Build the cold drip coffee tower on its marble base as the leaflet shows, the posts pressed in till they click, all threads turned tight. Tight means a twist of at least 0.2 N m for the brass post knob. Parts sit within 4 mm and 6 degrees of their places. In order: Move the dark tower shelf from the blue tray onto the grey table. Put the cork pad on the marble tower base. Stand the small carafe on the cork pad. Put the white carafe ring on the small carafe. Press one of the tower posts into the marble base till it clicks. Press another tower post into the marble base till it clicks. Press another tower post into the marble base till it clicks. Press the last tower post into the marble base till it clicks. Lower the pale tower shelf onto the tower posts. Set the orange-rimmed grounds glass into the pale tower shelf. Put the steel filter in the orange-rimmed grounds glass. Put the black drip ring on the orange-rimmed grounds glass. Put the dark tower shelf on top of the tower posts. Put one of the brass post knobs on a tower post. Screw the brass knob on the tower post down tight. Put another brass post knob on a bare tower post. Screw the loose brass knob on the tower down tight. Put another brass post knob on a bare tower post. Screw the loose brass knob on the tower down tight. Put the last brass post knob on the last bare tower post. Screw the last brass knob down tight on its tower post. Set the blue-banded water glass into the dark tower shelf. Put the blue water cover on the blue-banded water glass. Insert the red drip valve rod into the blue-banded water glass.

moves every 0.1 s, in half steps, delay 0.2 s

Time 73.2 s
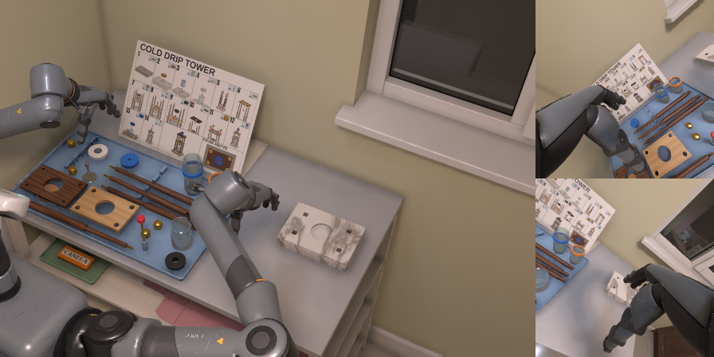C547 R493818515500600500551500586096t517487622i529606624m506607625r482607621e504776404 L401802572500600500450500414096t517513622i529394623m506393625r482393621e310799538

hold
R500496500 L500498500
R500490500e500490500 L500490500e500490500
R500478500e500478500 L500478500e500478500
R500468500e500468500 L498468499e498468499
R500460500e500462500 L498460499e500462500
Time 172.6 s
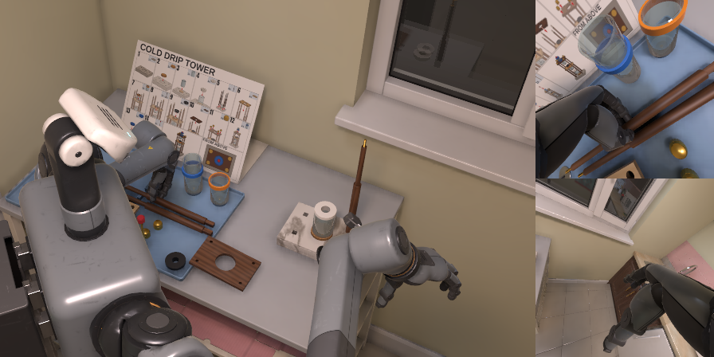C547 R566763428500600500591500541096t517487622i529606623m506607625r482607621e510721332 L429880586475588460462453420012t516468623i525440624m506439625r487444621e388806510

L498460499506504502500r500505498
L500436500507506503500
L501416498509508504500
L506408496513510505500e467484497
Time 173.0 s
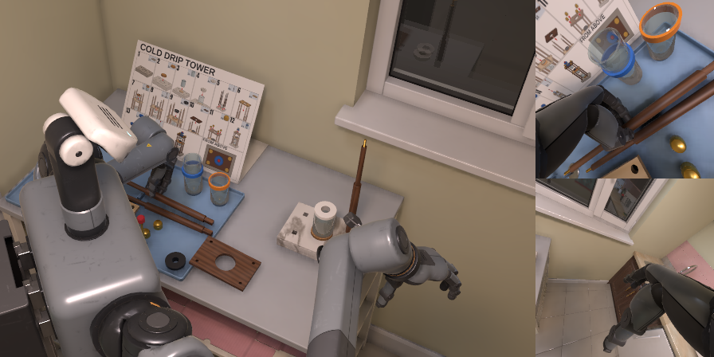C547 R566763428500600500591500541096t517487622i529606623m506607625r482607621e510721332 L429869586472589466460456419012t517468623i525440624m506440625r487445620e385806509

L514408493516514504500
L529420486519516506500
L550436477521518506500
L568454472523518507500
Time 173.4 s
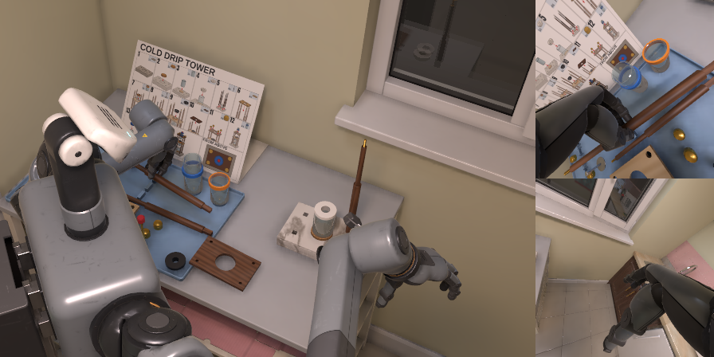C547 R566763428500600500591500541096t517487622i529606623m506607625r482607621e510721332 L432852584466592479454465419012t517468623i525440624m506440625r487445620e379803508

L581466466527520509500
L587474462527522509500
L588478460527522509500
L589476461527522509500
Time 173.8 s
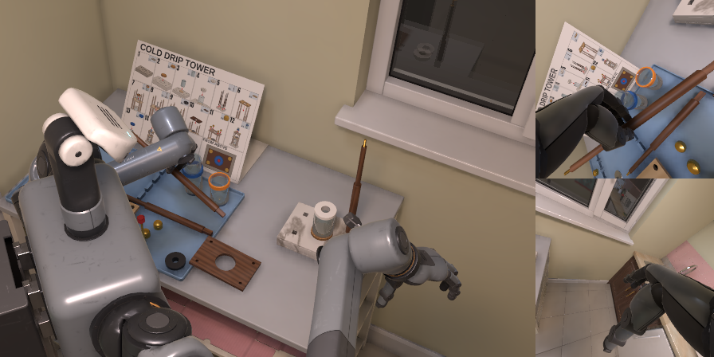C547 R566763428500600500591500541096t517487622i529606623m506607625r482607621e510721332 L449844578459591503443477421012t517468623i525440624m506440625r487445620e381804508

L587478462527522509500
L587478462527522509500
L588478460527522509500
L589478461527522507500
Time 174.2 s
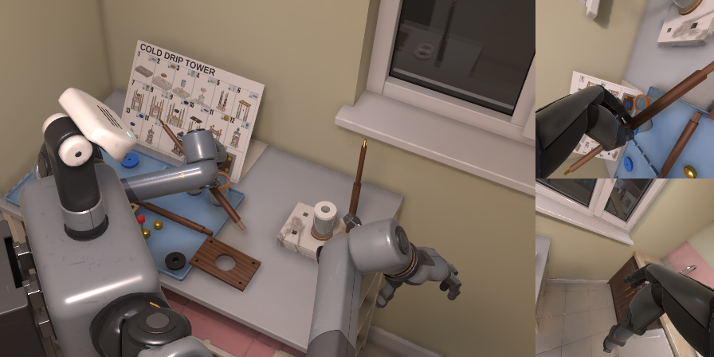C547 R566763428500600500591500541096t517487622i529606623m506607625r482607621e510721332 L468838570455584529431489428012t517468623i525440624m506440625r487445620e389805512

L587478462527522507500
L585478461527524509500
L587478462527524509500
L587480462527522507500
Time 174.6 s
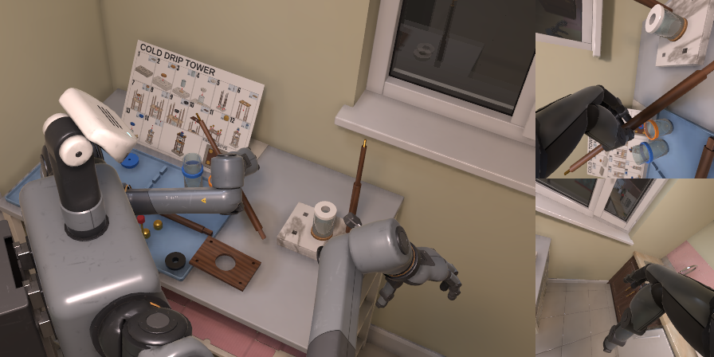C547 R566763428500600500591500541096t517487622i529606623m506607625r482607621e510721332 L488833563457573554420498440012t517468623i525440624m506440625r487445620e401807517

L585480461527522507500
L587478462527524509500
L586478464527524509500e566492514
L585480461527522507500e565490509
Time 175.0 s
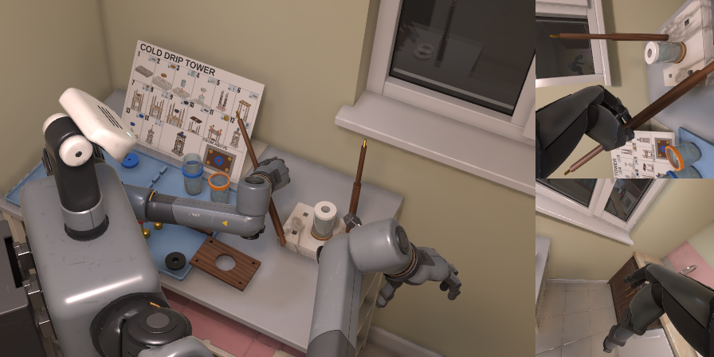C547 R566763428500600500591500541096t517487622i529606623m506607625r482607621e510721332 L510827554465554577410504456012t517468623i525440624m506440625r487445620e415807519

L584480463529522508500
L584480463527524509500
L584480463527524509500
L584480463527524507500
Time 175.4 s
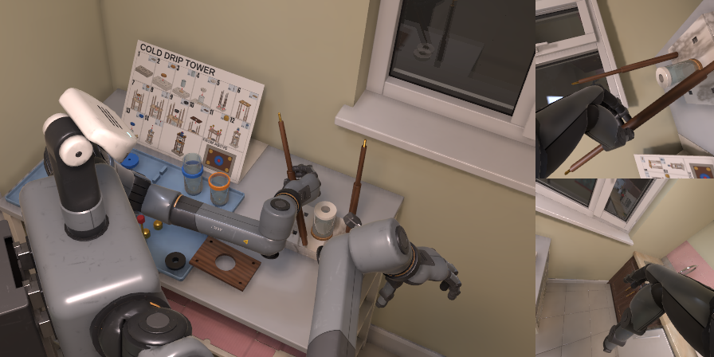C547 R566763428500600500591500541096t517487622i529606623m506607625r482607621e510721332 L526823548475536590404506471012t517468623i525440624m506440625r487445620e430804520

L583480465527522507500
L577490469527522509500
L564508474525522508500
L547526480519518506500
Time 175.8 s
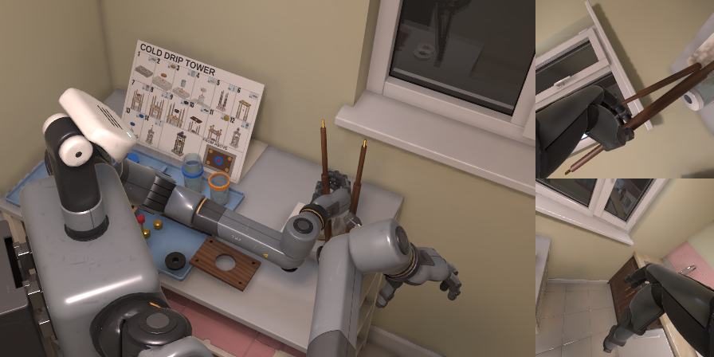C547 R566763428500600500591500541096t517487622i529606623m506607625r482607621e510721332 L547819540491512599401503490012t517468623i525440624m506440625r487445620e444801518

L529540488516514504500
L513542495512510503500
L503536499506508502500
L500522500
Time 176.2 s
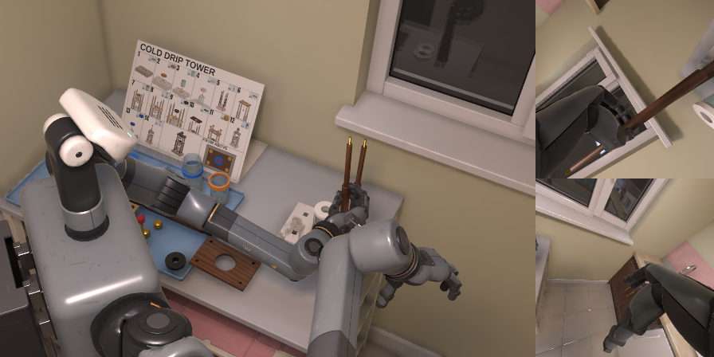C547 R566763428500600500591500541096t517487622i529606623m506607625r482607621e510721332 L553825538499501600400501499012t517468623i525440624m506440625r487445620e449800515

L498510499500502500500
hold
hold
hold
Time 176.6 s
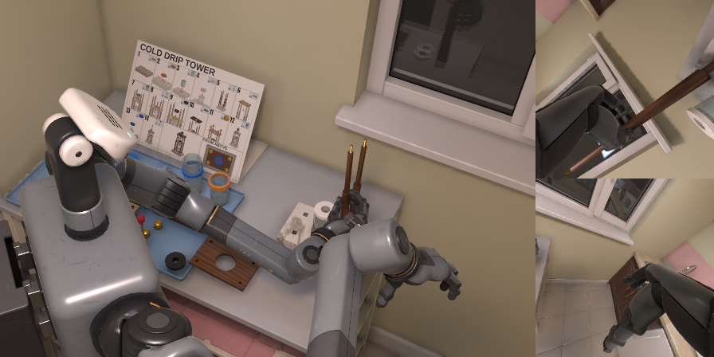C547 R566763428500600500591500541096t517487622i529606623m506607625r482607621e510721332 L553828537501500600400500501012t517468623i525440624m506440625r487445620e448800515

L506512502500494504500
L509524504501490509500
L508516501
L503504499
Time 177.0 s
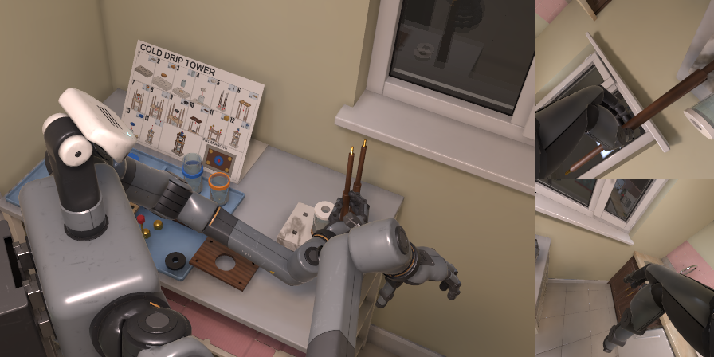C547 R566763428500600500591500541096t517487622i529606623m506607625r482607621e510721332 L554831538497500600400497497012t517468623i525440624m506440625r487445620e451800512

L498500499500500500500
hold
hold
L499504502
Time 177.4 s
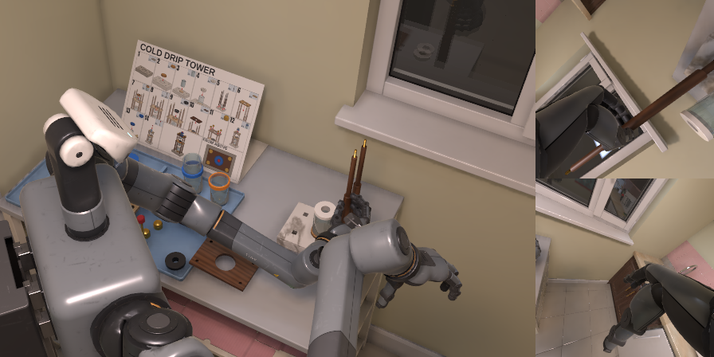C547 R566763428500600500591500541096t517487622i529606623m506607625r482607621e510721332 L554832538497499600400496497012t517468623i525440624m506440625r487445620e452800511

L501510503
L499512502
L498510499
L498512499
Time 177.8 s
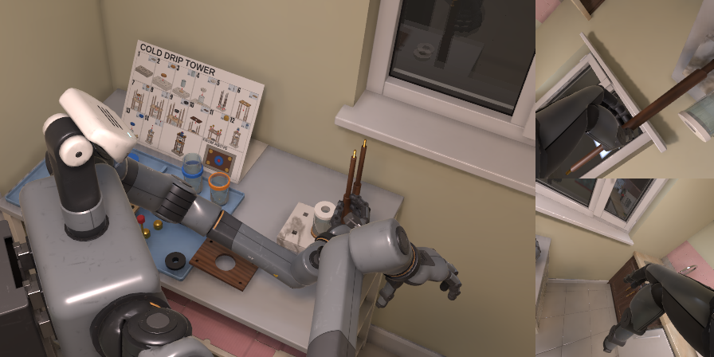C547 R566763428500600500591500541096t517487622i529606623m506607625r482607621e510721332 L554833538497499600400496497012t517468623i525440624m506440625r487445620e452800511

L499512502
L501514503
L502514501
L500512500
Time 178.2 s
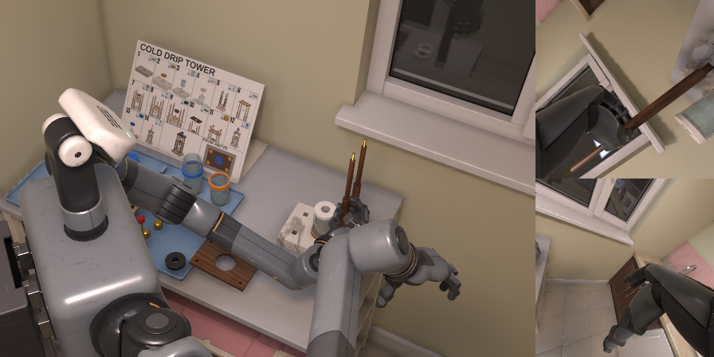C547 R566763428500600500591500541096t517487622i529606623m506607625r482607621e510721332 L554835538497499600400496497012t517468623i525440624m506440625r487445620e452800510

L500512500
L500514500
L499514502
L499512502
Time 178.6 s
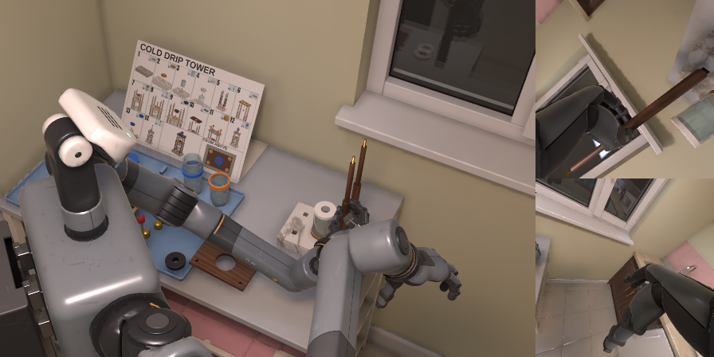C547 R566763428500600500591500541096t517487622i529606623m506607625r482607621e510721332 L554838538497499600400496497012t517468623i525440624m506440625r487445620e453800509

L500498500
L500498500
hold
hold
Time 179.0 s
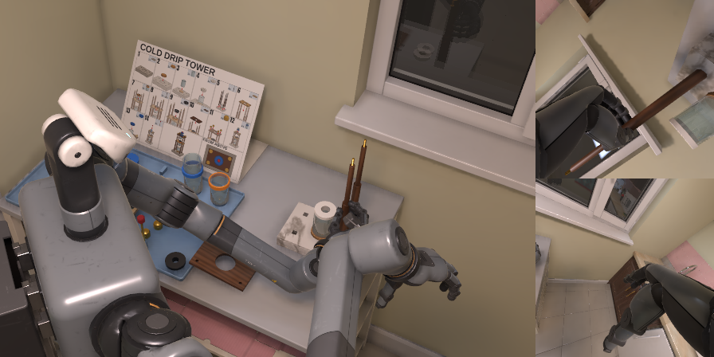C547 R566763428500600500591500541096t517487622i529606623m506607625r482607621e510721332 L554838538497499600400496497012t517468623i525440624m506440625r487446620e453800508

hold
hold
Lt504472489i499517493m500510495r500503499
L499500502t501490497i500506498m500504498r500501500
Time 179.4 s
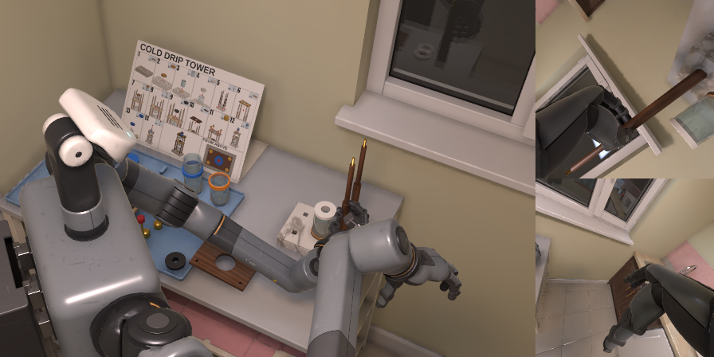C547 R566763428500600500591500541096t517487622i529606623m506607625r482607621e510721332 L554838538497499600400496497012t517469623i525440624m506440625r487446620e453800508

Lt500501500i500499500m500499500r500499500
Lt500501500i500499500m500499500
L500500500t500501500i500498500m500498500r500498500
Lt500501500i500498500m500498500r500497500
Lt500505500i501495500m500494500r499492500
